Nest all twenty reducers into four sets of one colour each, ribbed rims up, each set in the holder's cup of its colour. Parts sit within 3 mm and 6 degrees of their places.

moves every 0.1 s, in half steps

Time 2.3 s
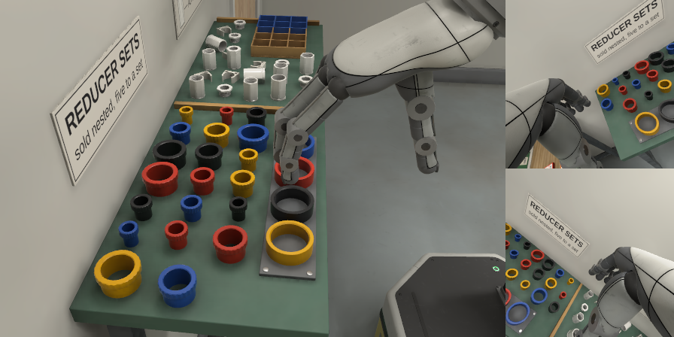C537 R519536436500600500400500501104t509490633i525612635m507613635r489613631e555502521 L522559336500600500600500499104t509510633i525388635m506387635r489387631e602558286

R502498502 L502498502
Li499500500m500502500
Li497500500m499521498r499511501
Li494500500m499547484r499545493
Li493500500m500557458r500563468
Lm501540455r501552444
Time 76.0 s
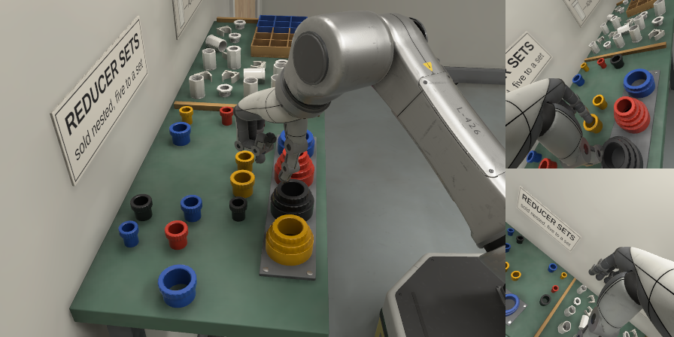C537 R520536447500600500400500501104t509490633i525612635m507613635r489613631e559504531 L503596383500600500563500422022t514476634i517422635m507453579r489456570e576582309

L443522541500518502500
L472528521500510502500
L493520507i500499500
hold
hold
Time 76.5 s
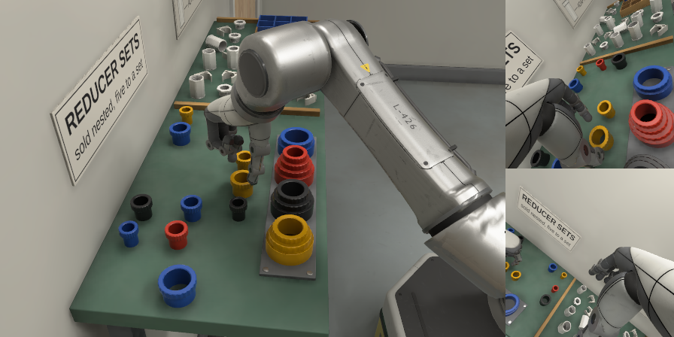C537 R520536447500600500400500501104t509490633i525612635m507613635r489613631e559503531 L494601389500600500556500417028t514480634i516418636m507453580r489456571e570583316

hold
L500512502
L502522502t500499500i500502500
L502524500t500496500i500504500
L502518500t500499500i500501500
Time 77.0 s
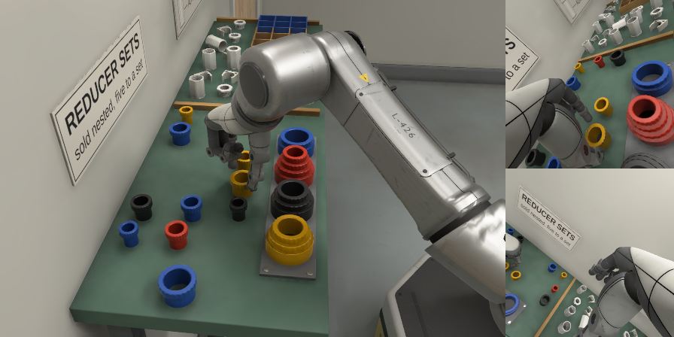C537 R520536447500600500400500501104t509490633i525612635m507613635r489613631e559504531 L494605389500600500556500417026t514479634i516420636m507453580r489456571e571585316

L502510502t501496500i500503500
Lt501496500i500505500
L502500502t501496500
Lt501496500i500505500
Lt501492498i501509498m500500499r500500499
Lt501482495i502518495m500500496r500500497
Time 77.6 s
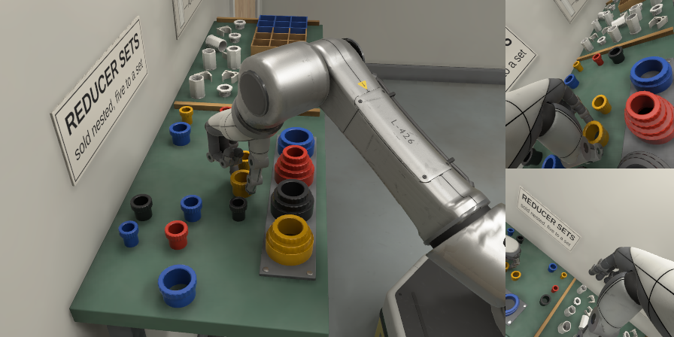C537 R520536447500600500400500501104t509490633i525612635m507613635r489613631e559504531 L494607389500600500556500417020t514475634i516424636m507453580r489456571e571586316

L502494500t502474492i503525491
L502474500t502475492i503524492m500500497r500500497
L506452497t502474492i504525492m500500497r500500497
L515438478t502474493m500500497r500500497
L527436454t502474492m500500497r500500497
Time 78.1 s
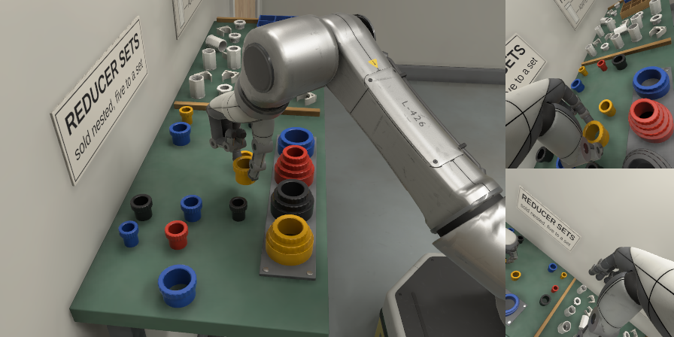C537 R520536447500600500400500501104t509490633i525612635m507613635r489613631e559504531 L495599387500600500556500417018t515474634i517426635m507453574r489456566e571582314

L540446429t502474492i503524492m500500497r500499497
L551464409t502474492m500500497r500499497
L555484405t502474492m500500497r500499497
L551498409t502474492m500500497
L540508431t502474492m500499498r500499498
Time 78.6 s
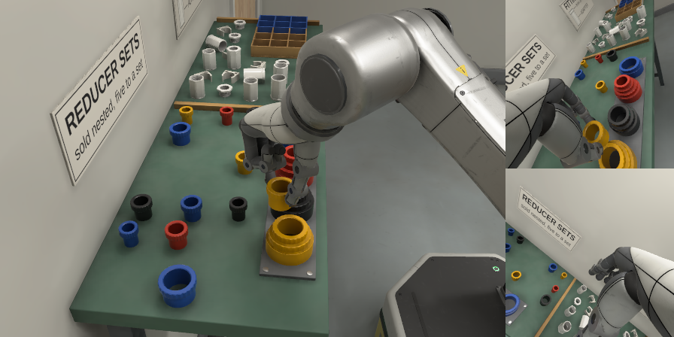C537 R520536447500600500400500501104t509490633i525612635m507613635r489613631e559504531 L508591362499600500556501417018t515474634i517426635m507452569r489455561e586576298

L527514456t502474492
L514510480t502474492m500499499r500499499
Lt502474492
Lt502474492
L502498502t502474492
L502500502500502500500t502474492
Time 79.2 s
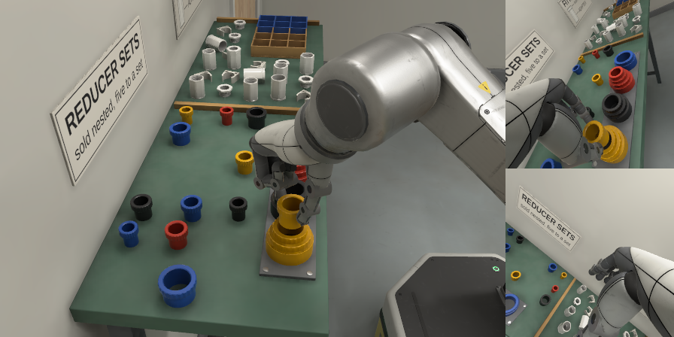C537 R520536447500600500400500501104t509490633i525612635m507613635r489613631e559504531 L510593358500600500556500417019t515474634i517426635m507451568r489454560e592575295

L500504500500508500500t502474492
L500510500500516500500t502474492
L500514502500526500500t502474492
L502516502500532500500t502474492
L502518502500528500500t502474492
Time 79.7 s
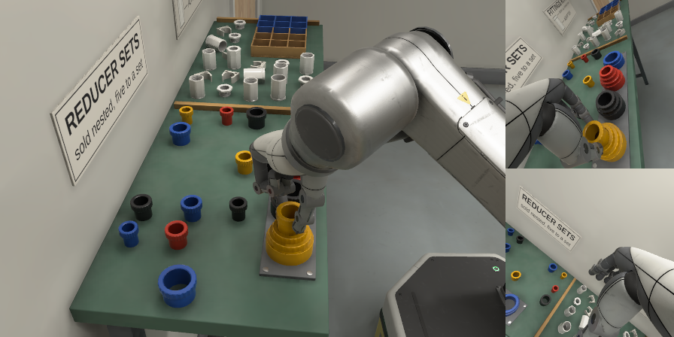C537 R520536447500600500400500501104t509490633i525612635m507613635r489613631e559504531 L510596358500600500540500408019t515474634i517426635m507451568r489454560e590576296

L502520502500520500500t501480495i502519495
L502514502498512500500t500493499i500506499
L502506502t500501500i501500500
Li501500500
Lt500501500i501500500
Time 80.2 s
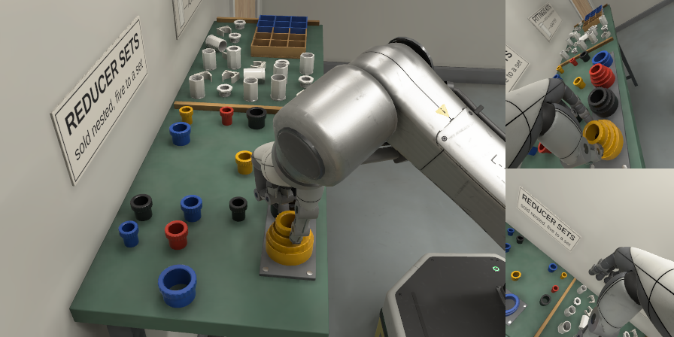C537 R520536447500600500400500501104t509490633i525612635m507613635r489613631e559504531 L510600358500600500530500405021t514475634i517424635m507451568r489454560e589578297

Li500500499
Lt500503500i500498500
Lt499505500i499495500m500501504r500501503
Lt499504500i499494500m500502507r500502506
Lt500502500i500496500m500502508r500503507
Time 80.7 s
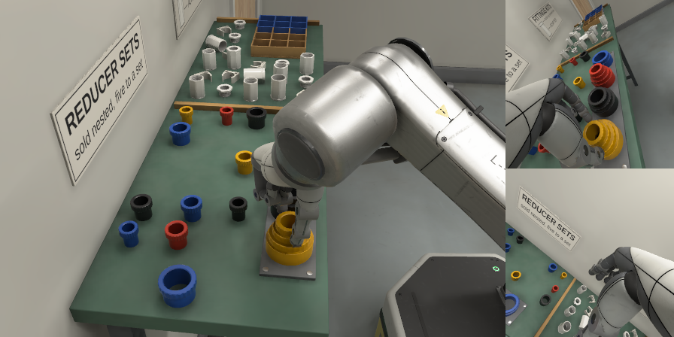C537 R520536447500600500400500501104t509490633i525612635m507613635r489613631e559504531 L510600358500600500531500405027t514479634i516420635m507452570r489454562e589578297

L502494502i500500501m500500507r500501506
L502482502i500501500m500500505r500500505
L498468502500498500500t501497500m500500504r500500504
L480466504500494500500i500504500
L460474505500490500500t500494499i500507499m499500500r500501500
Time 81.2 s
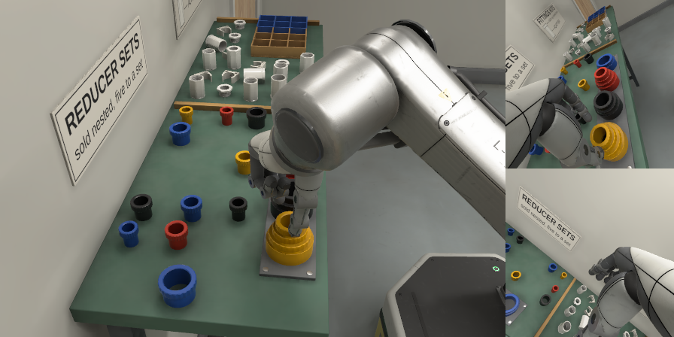C537 R520536447500600500400500501104t509490633i525612635m507613635r489613631e559504531 L508595358500600500532500405025t514478634i516419635m507453580r489457571e586575298

L436488508500486500500t500499500i500501500m500499500r500500501
L419500510500484502500t500499500i500502500r500499500
L413512511500482502500t500501501i500499501m500500501r500499500
L413518511498480502500
L414520508498480502500i500499500r500501500
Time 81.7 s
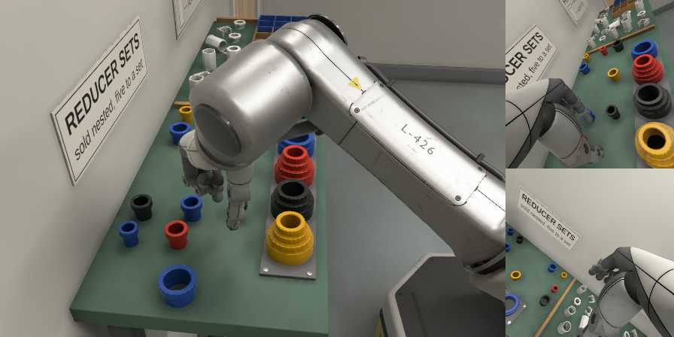C537 R520536447500600500400500501104t509490633i525612635m507613635r489613631e559504531 L487596360501600500546500411023t514477634i516422636m507453580r489456571e573575308

L421520510498482502500
L438520507498486502500
L461518507498490504500
L482508504
hold
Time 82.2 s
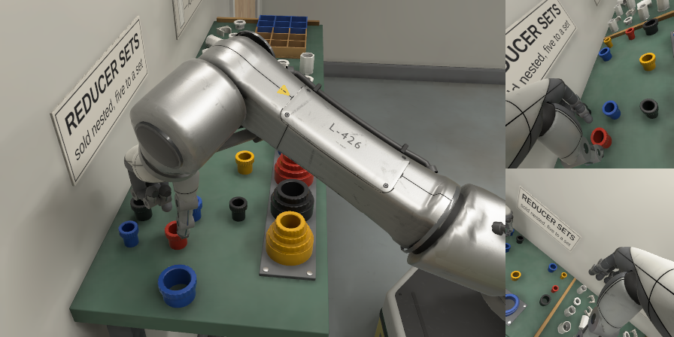C537 R520536447500600500400500501104t509490633i525612635m507613635r489613631e559503531 L472601361500600500556500417023t514477635i517422636m507453581r489457571e565575317

L502498500
L502500500500500500500
L502498502
L502500504
L502510502
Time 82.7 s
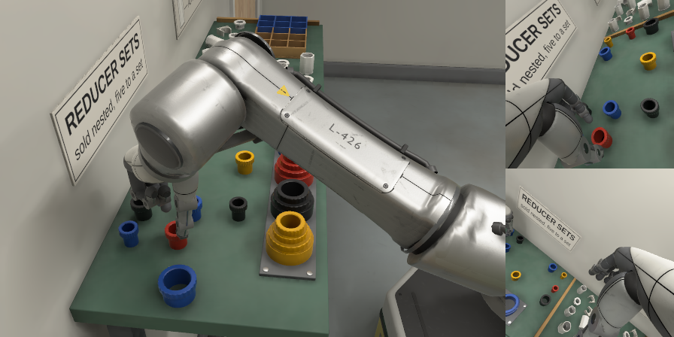C537 R520536447500600500400500501104t509490633i525612635m507613635r489613631e559504531 L472601361500600500556500417023t514477635i517422636m507453581r489457571e565575317

L502520502t500498500i499502500
L502522502
L502518502t501497500i500502500
L504510502t501495500i500505500
L504504502t501494500i500506500
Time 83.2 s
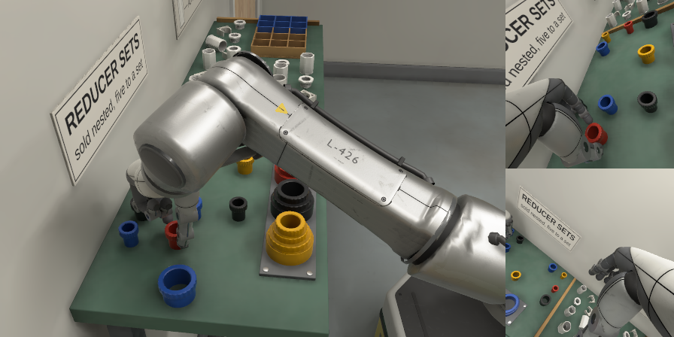C537 R520536447500600500400500501104t509490633i525612635m507613635r489613631e559504531 L472607361500600500556500417018t515473635i516424636m507453580r489457571e566578317

Lt501495500i500506500
Lt500499499i500503499
Lt501490497i502512497m500500498r500499498
Lt502480494i503520494m500500496r500500497
L502494502t503473491i504525491r500500497
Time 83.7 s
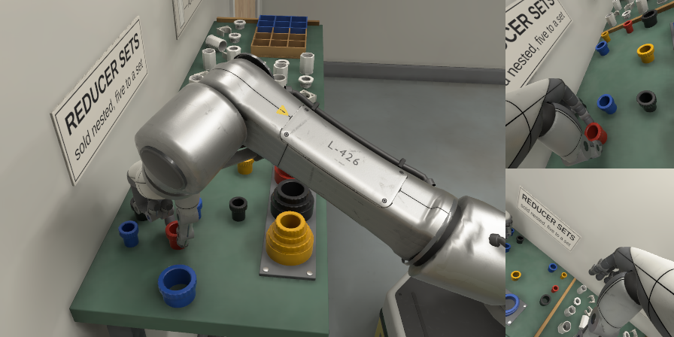C537 R520536447500600500400500501104t509490633i525612635m507613635r489613631e559504531 L472607361500600500556500417013t515470634i517428635m507453578r489456570e566578317

L502478504t503474491m500500497r500500497
L507460505t503474491m500500497r500500497
L522448517t502475491m500500497r500500497
L540444533t502475491m500500497r500499497
L561448551t502475492m500500497r500499497
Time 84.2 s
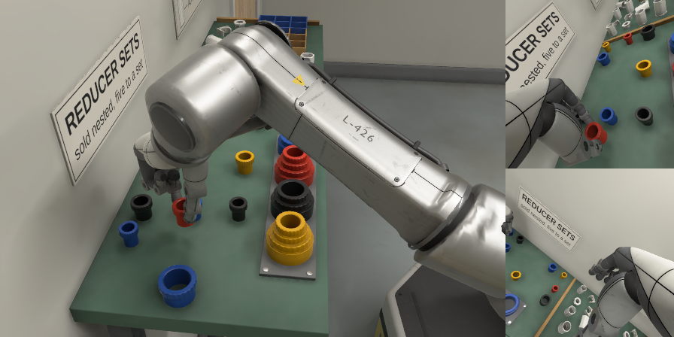C537 R520536447500600500400500501104t509490633i525612635m507613635r489613631e559503531 L476597365500600500556500417012t515469634i517429635m507453573r489456565e566575315

L574458563t502475492m500500497r500499497
L579468567t502475492m500500497r500499497
L581476569t502475491m500499497
L581484569t502475491r500499499
L581490567t503475491m500499498r500499499
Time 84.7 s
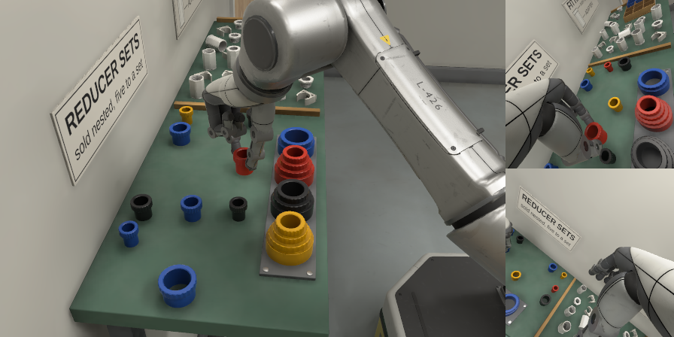C537 R520536447500600500400500501104t509490633i525612635m507613635r489613631e559504531 L497589382499600499556500417013t515469634i517429635m507452569r489455561e571577311

L579496567t502475492m500499499
L574502563t502475492
L558506549t503475492
L538508532t503475492
L518506516t503475491
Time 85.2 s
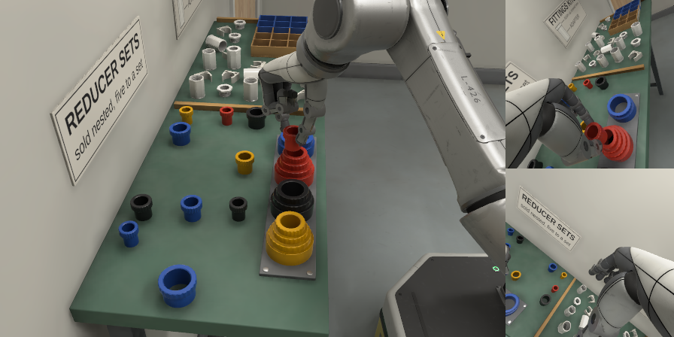C537 R520536447500600500400500501104t509490633i525612635m507613635r489613631e559504531 L513590395499600500556500417013t515469634i517429635m507451568r489454560e572580311

Lt503475491
Lt503475492
L502498502t503475492
Lt503475492
Lt503475492
L502502500500504500500t503475491
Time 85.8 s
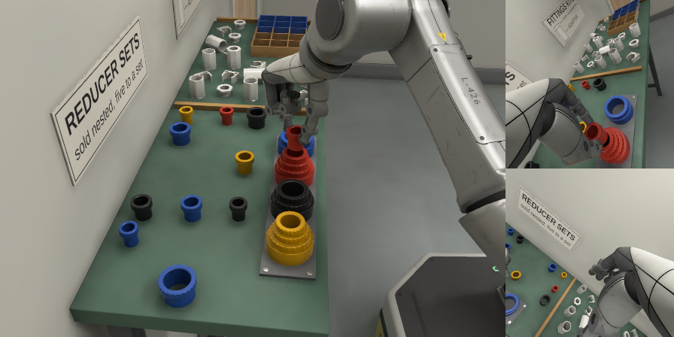C537 R520536447500600500400500501104t509490633i525612635m507613635r489613631e559504531 L514590396500600500556500417013t515469634i517429635m507451568r489454560e572581312

L502508500500512500500t503475491
L502512500500520500500t503475492
L502514502500530500500t503475492
L502516502500532500500t503475492
L500520502500526500500t503475492
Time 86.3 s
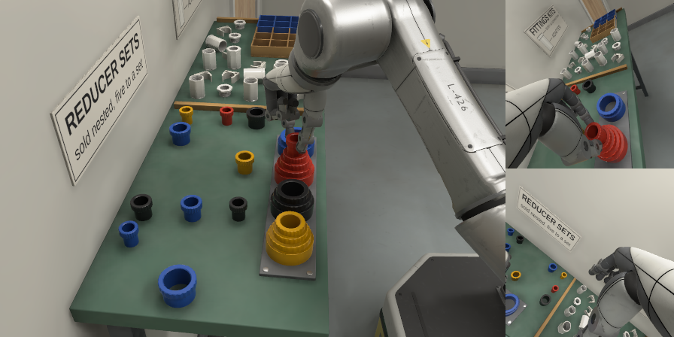C537 R520536447500600500400500501104t509490633i525612635m507613635r489613631e559504531 L514594396500600500540500408013t515469634i517429635m507451568r489454560e572581312

L502518500500516500500t501487497i501513497
L502510500t500499500i500500501
L502502502t500500499i500499500
L502500502t500501500
Li501500499
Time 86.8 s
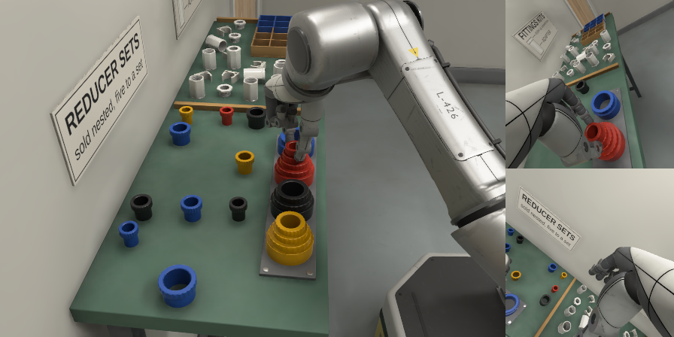C537 R520536447500600500400500501104t509490633i525612635m507613635r489613631e559504531 L514597396500600500531500405016t515471634i516426636m507451568r489454560e573583312

Lt500501500
Lt499504500i500495500m500500501r500500501
Lt499505500i499495500m500501506r500502505
Lm500502508r500501506
Lt500501500i499500500m500502508r500501506
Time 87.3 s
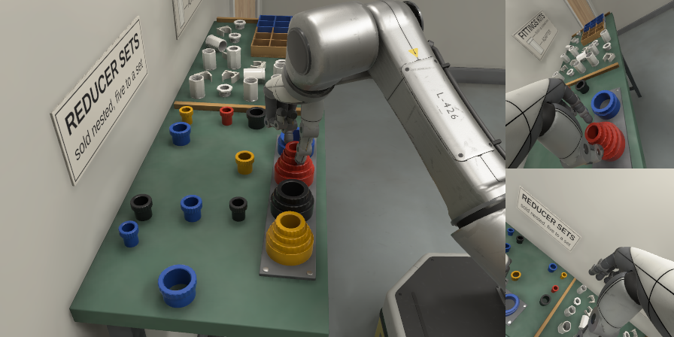C537 R520536447500600500400500501104t509490633i525612635m507613635r489613631e559504531 L514597396500600500531500405023t514476634i516422635m507453573r489455564e573583312

L502488502m500500506r500501506
L502474502m500500502
L493468505500496500500i501500500m500500502r500501503
L479470509500490500500m500500502
L462482515500484500500
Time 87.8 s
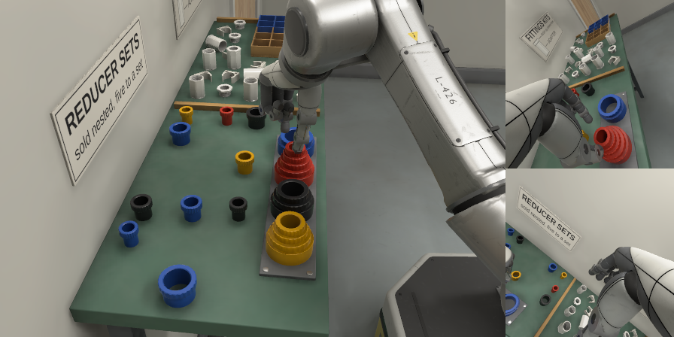C537 R520536447500600500400500501104t509490633i525612635m507613635r489613631e559504531 L512592397500600500534500406022t514476634i517422635m507454579r489457571e570579314

L448498520500478500500
L442516523500476502500
L444534523500476502500
L454540518500478502500
L467540514500484502500
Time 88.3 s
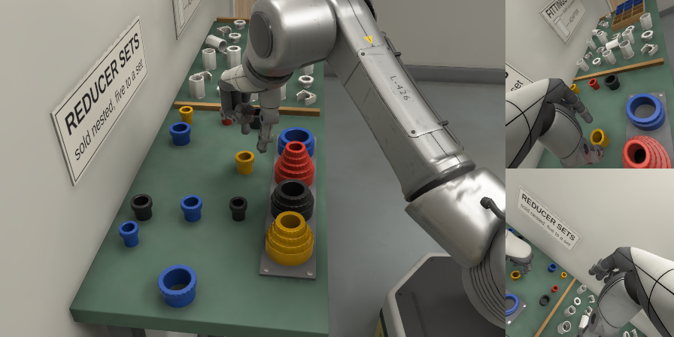C537 R520536447500600500400500501104t509490633i525612635m507613635r489613631e559504531 L497597402501600500553500415023t514476634i517422635m507453580r489457571e564582322

L483528508
L495512505
hold
hold
L502500500
